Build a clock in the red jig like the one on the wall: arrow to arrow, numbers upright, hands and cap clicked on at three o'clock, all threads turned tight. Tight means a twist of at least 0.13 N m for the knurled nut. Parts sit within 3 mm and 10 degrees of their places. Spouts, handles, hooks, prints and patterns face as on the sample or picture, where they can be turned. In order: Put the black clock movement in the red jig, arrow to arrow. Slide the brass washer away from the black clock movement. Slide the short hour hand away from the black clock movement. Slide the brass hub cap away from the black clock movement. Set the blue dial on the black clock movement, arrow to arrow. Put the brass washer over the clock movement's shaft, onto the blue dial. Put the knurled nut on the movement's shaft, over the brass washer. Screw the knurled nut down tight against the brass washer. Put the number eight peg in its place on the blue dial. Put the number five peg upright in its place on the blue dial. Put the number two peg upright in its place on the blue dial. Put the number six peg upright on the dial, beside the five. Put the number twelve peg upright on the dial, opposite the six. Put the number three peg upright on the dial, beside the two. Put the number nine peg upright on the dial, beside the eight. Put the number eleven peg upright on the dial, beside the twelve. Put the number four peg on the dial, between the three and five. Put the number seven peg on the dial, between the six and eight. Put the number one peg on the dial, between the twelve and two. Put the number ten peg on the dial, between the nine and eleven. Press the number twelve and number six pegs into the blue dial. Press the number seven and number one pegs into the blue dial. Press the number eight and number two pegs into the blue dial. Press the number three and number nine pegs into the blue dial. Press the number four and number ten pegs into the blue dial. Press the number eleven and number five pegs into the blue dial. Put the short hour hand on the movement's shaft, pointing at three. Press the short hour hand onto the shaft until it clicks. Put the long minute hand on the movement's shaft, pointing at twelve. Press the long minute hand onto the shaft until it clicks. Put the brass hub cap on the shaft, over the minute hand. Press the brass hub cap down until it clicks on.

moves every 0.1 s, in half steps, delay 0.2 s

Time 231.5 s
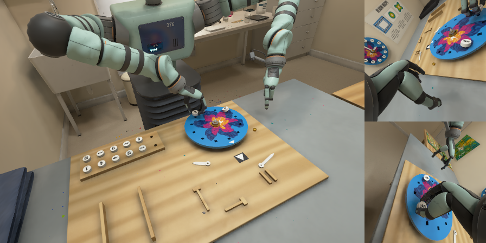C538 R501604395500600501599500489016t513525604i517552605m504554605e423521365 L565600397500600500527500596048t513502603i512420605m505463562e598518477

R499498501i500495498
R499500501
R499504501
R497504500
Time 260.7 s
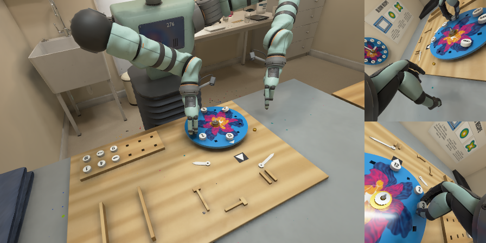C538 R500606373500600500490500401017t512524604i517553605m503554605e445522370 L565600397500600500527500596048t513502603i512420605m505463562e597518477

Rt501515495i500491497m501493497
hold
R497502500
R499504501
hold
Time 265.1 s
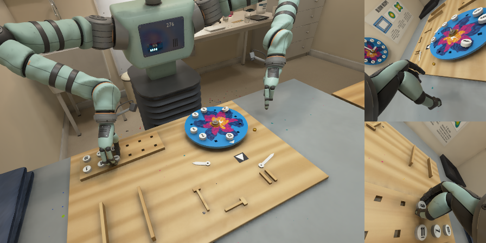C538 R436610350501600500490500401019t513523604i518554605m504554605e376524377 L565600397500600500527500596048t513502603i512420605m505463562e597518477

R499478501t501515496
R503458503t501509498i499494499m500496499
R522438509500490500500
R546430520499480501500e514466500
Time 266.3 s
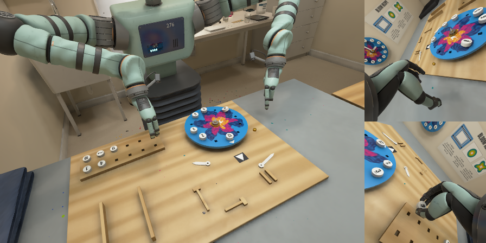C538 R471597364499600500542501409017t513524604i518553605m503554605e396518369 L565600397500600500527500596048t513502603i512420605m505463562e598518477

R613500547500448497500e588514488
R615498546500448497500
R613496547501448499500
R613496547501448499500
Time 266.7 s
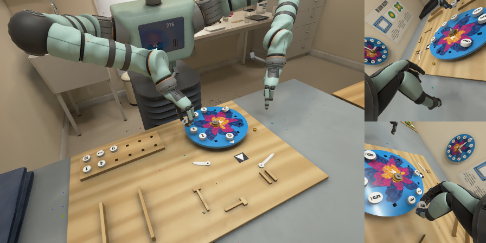C538 R499597375500600500576500435016t513524604i517553605m504554605e421520365 L565600397500600500527500596048t513502603i512420605m505463562e597518477

R612498546500450497500
R609500546500450497500e591510521
R595510540500456497500
R576522530500466497500
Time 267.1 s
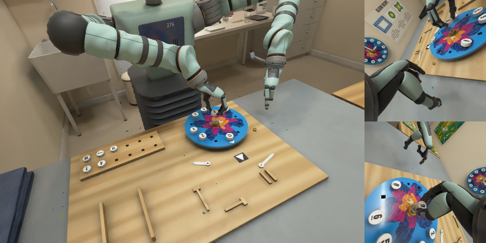C538 R524597385499600500595501469016t513524604i517553605m504554605e441522369 L565600397500600500527500596048t513502603i512420605m505463562e597518477

R543532517502480496500
R514532506
R499520501500498497500t502512497i500492498
Rt501509498i500494499m500496499
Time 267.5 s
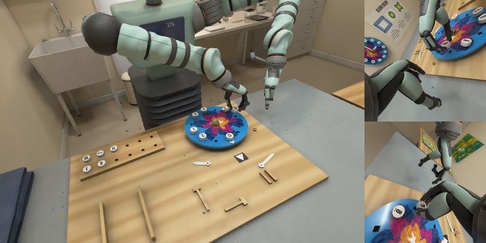C538 R538601391499600501599501489016t513524604i517553605m504554605e450526371 L566600397500600500527500596048t513502603i512420605m505463562e597518477

hold
Ri499494498
Rt501510497
R499500499
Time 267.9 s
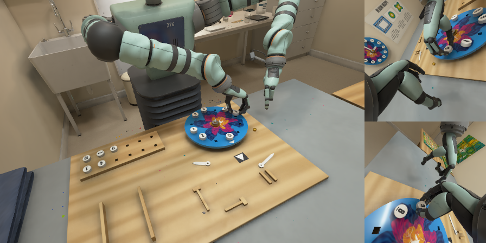C538 R538604391500600501600500490017t513524604i518553606m504554605e451529371 L565600397500600500528500596048t513502603i512420605m505463562e597518477

R499502499
R497504500
R496504501
R497504503
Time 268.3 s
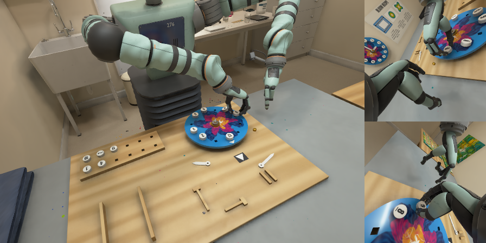C538 R538605390500600501600500490017t513524604i517553605m504554605e451530371 L566600397500600500527500596048t513502603i512420605m505463562e597518477

R497502503
Rt501511497
Rt501513497i500493498m500495498
R499500501t501511497i500494498m500496498
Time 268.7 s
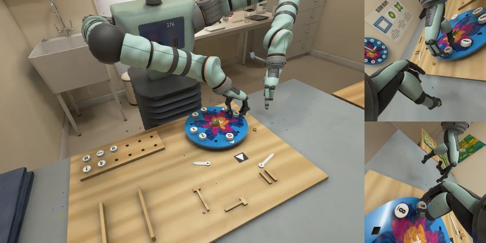C538 R538606390500600501599500490017t513524604i517553605m504553605e451530371 L565600397500600500527500596048t513502603i512420605m505463562e597518477

Rt501513497i500493498
Rt501510497i500494498
Rt500504499i500498500m500499500
R497496500t500499500i500501500m500501500
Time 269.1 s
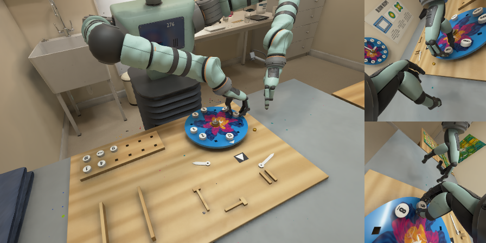C538 R538606390500600501599500490017t513524604i518553605m503553605e451531371 L565600397500600500527500596048t513502603i512420605m505463562e597518477

Rt500499500i500502500m500502500
R497492503t500498500i500502500m500502500
R496476501t500498500i500503500m500503500
R490460498t500495500i500506500m500506500
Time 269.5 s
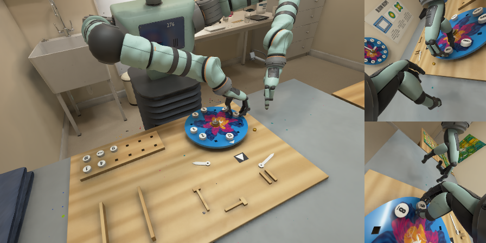C538 R538606390500600501600500490020t513522604i518555605m503555605e451530371 L566600397500600500527500596048t513502603i512420605m505463562e597518477

R462456492t500496500
R431460485i500504500m500504500
R404474477
R389490473e402480480
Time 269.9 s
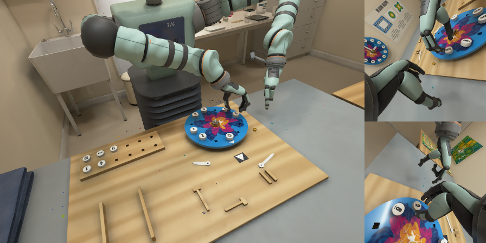C538 R535599389501600500599500490029t513518604i518560605m503560605e447525370 L566600397500600500527500596048t513502603i512420605m505463562e597518477

R382498471
R382498471
R382500471500500503500
R381500473
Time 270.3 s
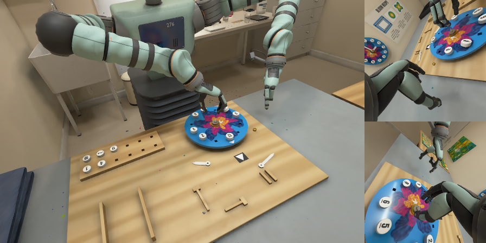C538 R509596382501600500599499490031t513517604i518561605m503561605e418520365 L565600397500600500528500596048t513502603i512420605m505463562e597518477

R381500473
R382498471
R382498471
R383500473e402480554
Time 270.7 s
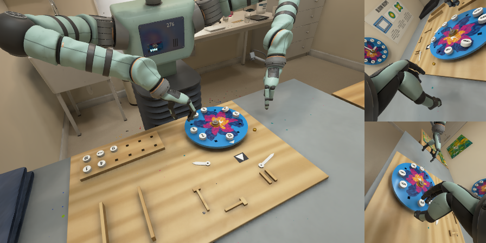C538 R484596376501600500599499490032t513517604i518561605m503561605e392518371 L565600397500600500527500596048t513502603i512420605m505463562e597518477

R385500471e411486560
R385498471
R385498471
R385502471
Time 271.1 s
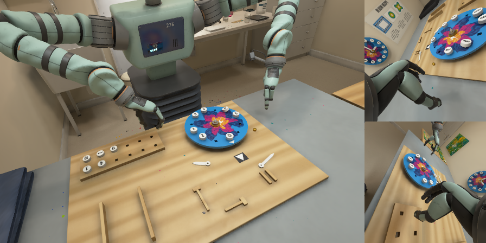C538 R459596369501600500599499490032t513517604i518561605m503561605e371516384 L565600397500600500528500596048t513502603i512420605m505463562e597518477

R395516473
R413530478
R447542487
R476548495499502501500
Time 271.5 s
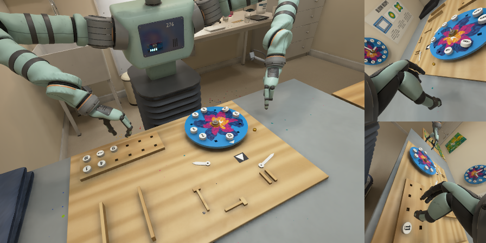C538 R435599363501600500600499490032t513517604i518561605m503561605e358519397 L565599397500600500527500596048t513502603i512420605m505463562e597518477

R494542500
R499530501
R499516501
hold
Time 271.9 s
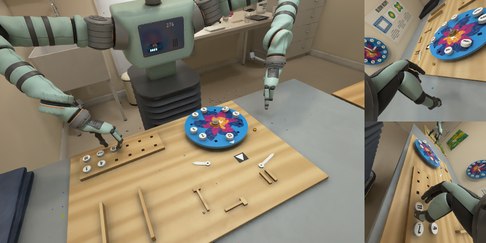C538 R431609361500600500599500489032t513517604i518561605m503561605e359521394 L565600397500600500527500596048t513502603i512420605m505463562e597518477

R500498503
hold
Rt500502500i500497500m500498500
Rt500505500i500495500m500496500
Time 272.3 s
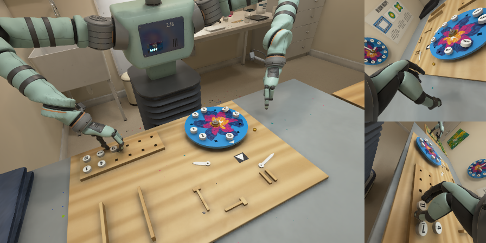C538 R430610361500600500599500489031t513517604i518561605m503561605e360521394 L565600397500600500527500596048t513502603i512420605m505463562e597518477

Rm500496500
Ri500494500m500496500
Rt500503500i500494499m500496500
Rt500503500i500493499m500496500
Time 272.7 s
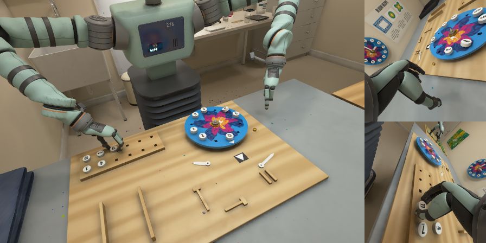C538 R431610361500600500599500489024t513522604i518559606m503557605e360521394 L565600397500600500527500596048t513502603i512420605m505463562e597518477

Rm500496500
Rt500501500i500499500m501500500
Rt500507498i500496499m500498499
Rt501513496i499493497m500496498
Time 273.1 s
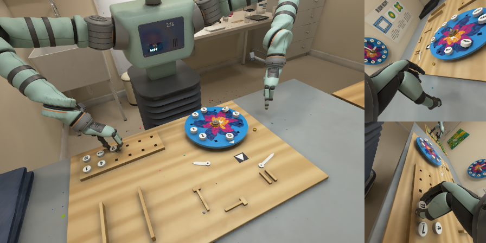C538 R430610362500600500599500489019t513523604i518554605m503554605e360521394 L565600397500600500527500596048t513502603i512420605m505463562e597518477

R499494501t501515495i499491497m500495498
R499478501i499490497m500494498
R504458502t500509498i500494499m500496499
R521440505
